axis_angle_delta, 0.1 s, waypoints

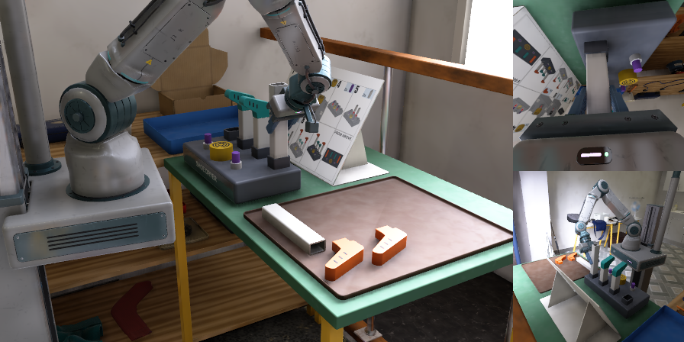R 488 158 170, -11 70 -71, -99 -16 -1, 39. Base. Camera 37 -1063 560, 28 89 -36, 95 -31 -2

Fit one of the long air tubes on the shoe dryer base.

position: 0.0 0.0 -0.7; rotation: -0.76 -0.63 -0.17 0.1; gripper: 2.8
